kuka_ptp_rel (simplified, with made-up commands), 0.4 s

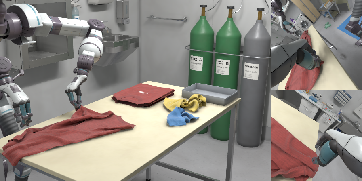R joints 108 70 -101 136 38 -74 86, 579 -264 139, 1 -1 -100, 98 -17 1, 40, tips 21 28 153, 29 89 155, 6 88 155. L joints 78 78 -83 134 77 -37 -43, 453 208 51, 25 0 -97, 1 100 0, 0, tips 20 -49 153, 32 -60 154, 6 -63 154. Torso joints 471. Base. Camera 1918 -1256 764, -56 77 -29, 81 59 0

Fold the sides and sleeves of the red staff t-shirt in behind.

R: PTP_REL {A1 -0.09, A2 0.02, A3 -0.03, A4 -0.17, A5 -0.07, A6 0.18, A7 -0.08}
R: GRIP(24.8)
R: SET_thumb({thumb_x 0.7, thumb_y 13.4, thumb_z -2.3})
R: SET_index({index_x -0.6, index_y -9.4, index_z -2.2})
R: SET_middle({middle_x 0.0, middle_y -4.9, middle_z -1.0})
L: PTP_REL {A1 -0.12, A2 -0.12, A3 -0.06, A4 -0.41, A5 0.90, A6 0.16, A7 -0.66}
L: GRIP(6.8)
L: SET_thumb({thumb_x -3.0, thumb_y 38.5, thumb_z 11.0})
L: SET_index({index_x 0.7, index_y -33.5, index_z 9.3})
L: SET_middle({middle_x -1.3, middle_y -21.7, middle_z 4.3})
